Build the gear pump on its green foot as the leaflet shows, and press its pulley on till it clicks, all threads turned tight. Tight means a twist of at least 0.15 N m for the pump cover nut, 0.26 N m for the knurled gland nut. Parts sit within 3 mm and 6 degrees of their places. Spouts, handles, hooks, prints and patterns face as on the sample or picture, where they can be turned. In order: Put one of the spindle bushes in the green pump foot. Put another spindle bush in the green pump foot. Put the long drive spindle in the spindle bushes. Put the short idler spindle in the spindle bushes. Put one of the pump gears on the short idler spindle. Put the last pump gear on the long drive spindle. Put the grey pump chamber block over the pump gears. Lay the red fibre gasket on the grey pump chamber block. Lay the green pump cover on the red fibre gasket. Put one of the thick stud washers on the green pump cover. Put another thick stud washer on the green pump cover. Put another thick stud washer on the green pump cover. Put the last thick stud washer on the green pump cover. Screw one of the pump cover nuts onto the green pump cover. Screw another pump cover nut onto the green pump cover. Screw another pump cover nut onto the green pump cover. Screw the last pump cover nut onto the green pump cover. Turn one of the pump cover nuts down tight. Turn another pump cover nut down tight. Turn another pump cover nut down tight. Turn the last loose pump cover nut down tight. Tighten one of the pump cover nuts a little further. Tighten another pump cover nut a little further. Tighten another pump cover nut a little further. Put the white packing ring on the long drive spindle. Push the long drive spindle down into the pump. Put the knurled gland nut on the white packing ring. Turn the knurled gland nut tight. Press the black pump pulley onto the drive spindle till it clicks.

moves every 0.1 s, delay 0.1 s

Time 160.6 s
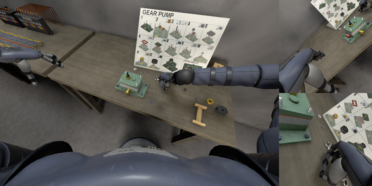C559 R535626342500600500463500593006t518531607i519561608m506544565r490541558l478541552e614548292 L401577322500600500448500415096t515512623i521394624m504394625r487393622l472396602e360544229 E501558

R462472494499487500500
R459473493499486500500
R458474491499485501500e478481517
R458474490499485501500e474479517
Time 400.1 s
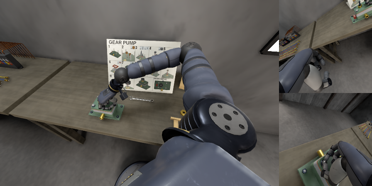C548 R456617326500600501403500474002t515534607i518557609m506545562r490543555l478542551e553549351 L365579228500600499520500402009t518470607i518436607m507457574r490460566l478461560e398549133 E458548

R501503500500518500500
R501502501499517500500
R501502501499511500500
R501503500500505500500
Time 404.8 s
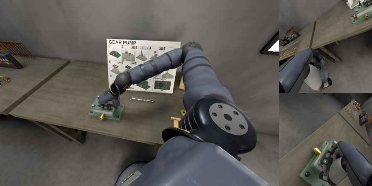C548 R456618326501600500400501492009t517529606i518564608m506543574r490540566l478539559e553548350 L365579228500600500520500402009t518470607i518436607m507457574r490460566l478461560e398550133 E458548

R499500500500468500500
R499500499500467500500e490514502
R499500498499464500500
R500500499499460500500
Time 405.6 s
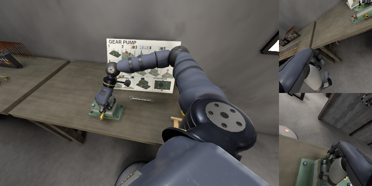C548 R456617325500600500456500410009t517529606i518564608m506543574r490540566l478539559e540555352 L365578228500600499520500402009t518470607i518436607m507457574r490460566l478461560e398550133 E458548

R500500500500498500500
hold
hold
hold
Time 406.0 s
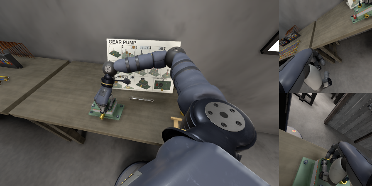C548 R455617325500600500458500409009t517529606i518564608m506543574r490540566l478539559e540555352 L365578228500600499520500402009t518470607i518436607m507457574r490460566l478461560e398550133 E458548

R500500501t500504500i500496500
Rt500505500i500495500
hold
Rt500501500i500495500
Rt500497500i500495500
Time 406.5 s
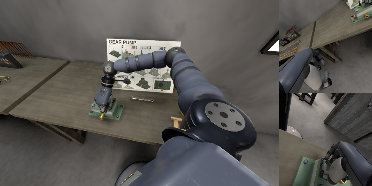C548 R455617325500600500458500409003t517533607i518560608m506543574r490540566l478539559e540555352 L365578228500600499520500402009t518470607i518436607m507457574r490460566l478461560e398550133 E458548

Rt500498500i500499500
Rt501509496i502492495m500500499r500500499l501500499
R501501501t503520490i504484489m500500497r500500497l501500497
Rt503524485i505478484
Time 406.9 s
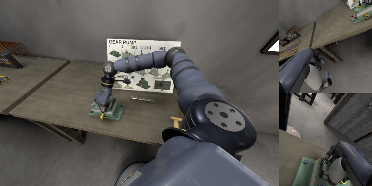C548 R455617325500600500458500409002t517534606i519558608m506544573r490540564l479539558e540555352 L365578228500600500520500402009t518470607i518436607m507457574r490460566l478461560e398550133 E458548

Ri505478483m500500497r500500497l500500497
Rt503524484i505477482m500500497r500500497
Rm500500497l500500498
Rm500500497r500500497l501501498
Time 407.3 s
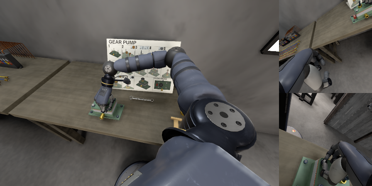C548 R455617325500600500458500409001t518534607i519558608m506544569r490540561l479539555e540555352 L365578228500600500520500402009t518470607i518436607m507457574r490460566l478461560e398550133 E458548

R501501500500502500500
R501501500500505500500i505476482m500500497r500501497l500501498
R501501500500507500500
R500501500500511500500m500500497r500501498l500500498
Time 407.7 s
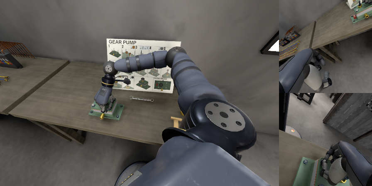C548 R456617325500600500453500412001t517535607i519558609m506544566r490541558l479541553e541555352 L365578228500600500520500402009t518470607i518436607m507457574r490460566l478461560e398550133 E458548

R500501501500516500500
R500502501500518500500m500501498r500501499l500501499
R500502501500517500500
R500502501500511500500
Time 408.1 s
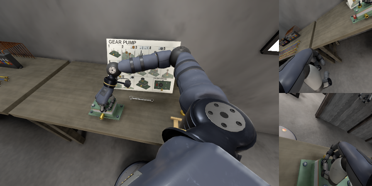C548 R455617325500600500433500426002t514534607i519558609m506545563r490542557l478542551e546554352 L365578228500600500520500402009t518470607i518436607m507457574r490460566l478461560e398550134 E458548

R500502501500505500500t507524483i505476481r499501499
hold
hold
R500502501500496500500
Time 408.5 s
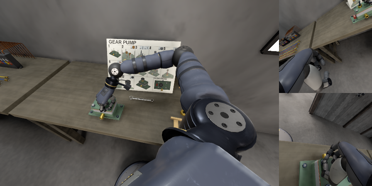C548 R456617325500600500430500428002t514534607i519558609m506545563r490543556l478542551e547554352 L365578228500600500520500402009t518470607i518436607m507457574r490460566l478461560e398550133 E458548

R500502501500492500500e494498501
R500502501500493500500 Le501498499
hold
R500502501500505500500
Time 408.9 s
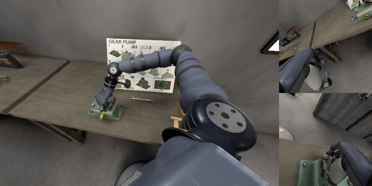C548 R456617325500600500437500422002t516534607i519558609m506545563r490543556l478542551e545553352 L365579228500600500520500402009t518470607i518436607m507457574r490460566l478461560e398549133 E458548

R500502501500511500500
R500502501500512500500
R500502501500510500500
R500502501500507500500
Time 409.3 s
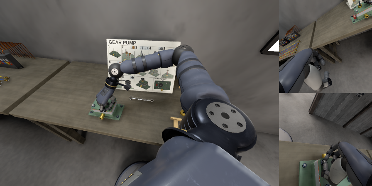C548 R455617325500600500428500431002t515534607i519558609m506545563r490543556l478542551e548553352 L365579228500600500520500402009t518470607i518436607m507457574r490460566l478461560e398549133 E458548

hold
hold
R500502501500496499500
R500502500500492499500
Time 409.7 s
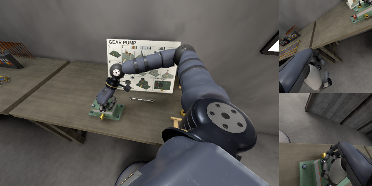C548 R455617326500600500426500433002t515534607i519558609m506545563r490543556l478542551e548553352 L365579228500600500520500402009t518470607i518436607m507457574r490460566l478461560e398549133 E458548

R500502500500493500500t507525483
hold
R500502500500504500500
R500502501500508500500
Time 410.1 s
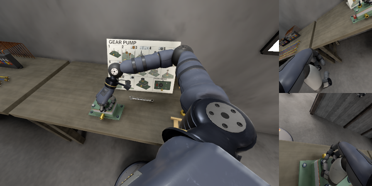C548 R455617325500600500430500429002t515534607i519558609m506545563r490543556l478542551e547553352 L365579228500600500520500402009t518470607i518436607m507457574r490460566l478461560e398549133 E458548

R500502501500509500500
R500502501500508500500
hold
hold
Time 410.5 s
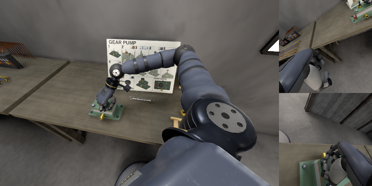C548 R455617326500600500424500436002t515534607i519558609m506545563r490543556l478542551e549553352 L365579228500600500520500402009t518470607i518436607m507457574r490460566l478461560e398549133 E458548

hold
R500502501500501500500t505514493i502487492
R500501501t499500500i500499500
Rt500498500i500501500
R500501501500501500500t500497500i500503500
Rt500495501i499504500
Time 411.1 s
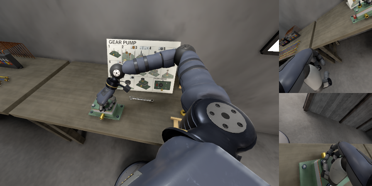C548 R456617326500600500423500436004t514533607i519559609m506545563r490543556l478542551e549553351 L365579228500600500520500402009t518470607i518436607m507457574r490460566l478461560e398549133 E458548

R500498500t501496500i499506500m500499503r500499502l500499502
R500493499t502499499i499504499m500499506r501498506l500499504
R499486500m500500506r500499504l500499503
R495477503t502501499m500500506r500499506l501498503
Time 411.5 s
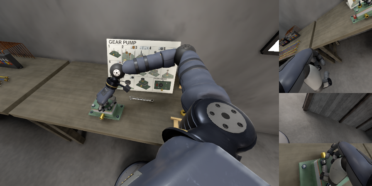C548 R455614326500600500423500437010t516529607i518564608m506544568r490541560l478541554e549552351 L365579228500600499520500402009t518470607i518436607m507457574r490460566l478461560e398549133 E458548

R489471508m500500505r500499505l501498503
R477473517500501500500m500500504l501499503
R468481525500502500500r500500502l500500502e471491502
R464491531500503500500r500500501l500500502
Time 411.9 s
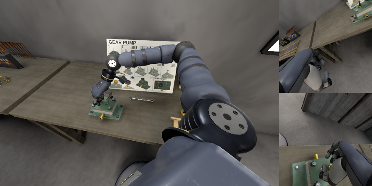C548 R446604333500600500422500438009t517530606i518565608m506544573r490540565l479539558e542548352 L365579228500600500520500402009t518470607i518436607m507457574r490460566l478461560e398549133 E458548

R467501533500504500500m500500501r500500501
R475513529500501500500
R483522522501498500500
R491524512
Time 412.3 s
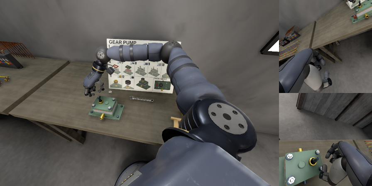C548 R435608345501600500421501439009t517530606i518565608m506544574r490540566l479539559e530552352 L365579228500600499520500402009t518470607i518436607m507457574r490460566l478461560e398549133 E458548

R497520505e496508499
R500511501e499502500 Le500500500
R501504499
hold
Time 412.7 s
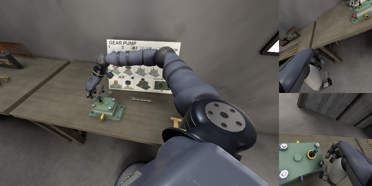C548 R434614346501600500421501439009t517530606i518565608m506544574r490540566l479539559e528554352 L365579228500600499520499402009t518470607i518436607m507457574r490460566l478461560e398549133 E458548

hold
hold
hold
R500503500500499500500
R500506500
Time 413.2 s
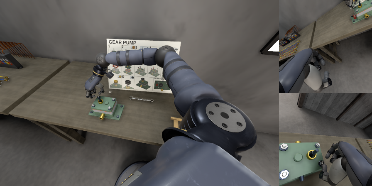C548 R434614346501600501421501439009t517530606i518565608m506544574r490540566l479539559e528554352 L365579228500600500520500402009t518470607i518436607m507457574r490460566l478461560e398549133 E458548

R500507500500499500500
R500507501500499501500
R500506501
R501504500
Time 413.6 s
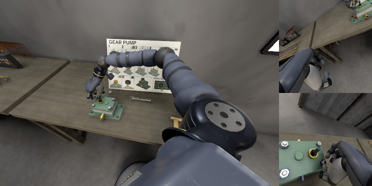C548 R434617346500600500422500437009t517530606i518565608m506544574r490540566l479539559e528556352 L365579228500600499520500402009t518470607i518436607m507457574r490460566l478461560e398549133 E458548

R501502500
R500501500
hold
hold
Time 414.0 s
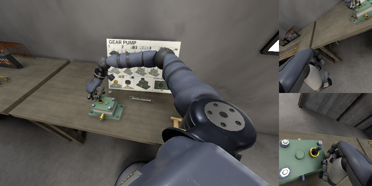C548 R434618346500600500422500437009t517530606i518565608m506544574r490540566l479539559e528557352 L365579228500600499520500402009t518470607i518436607m507457574r490460566l478461560e398549133 E458548

Rt500504500i500495500
R501500500t500505500
Ri500495500
Rt500498500i501494500
hold
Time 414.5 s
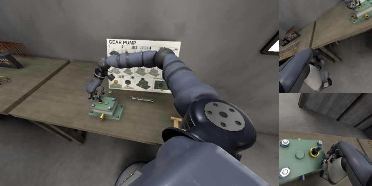C548 R434617346500600500422500437004t517533606i518559609m506544574r490540566l479539559e528556352 L365579228500600500520500402009t518470607i518435607m507457574r490460566l478461560e398549133 E458548

Rt501502499i501495497
Rt502515493i503487491m500500497r500500497l500501498
Rt503523487i504481485l501500497
Rt503524485i505478484m500500497r500500497l501500497
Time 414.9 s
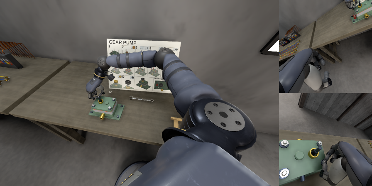C548 R434617346500600500422500437002t518533606i518557608m506544573r490540564l479539558e528556352 L365579228500600500520500402009t518470607i518436607m507457574r490460566l478461560e398549133 E458548

Rt503524484i506477483m500500497r500500497l501501497
Rm500500497r500500497l501500498
Rm500500497r500500497l500500498
Rm500500497r500500497l500500498
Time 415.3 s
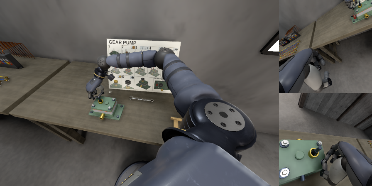C548 R434617346500600501422500437002t518534607i518557608m507544569r490540561l479539555e528556352 L365579228500600500520500402009t518470607i518436607m507457574r490460566l478461560e398549133 E458548

R501501500499501500500
R501502500499504500500i506477482m500500497r500501498l500501498
R501502500500508500500
R501501500500512500500m500500497r500501498
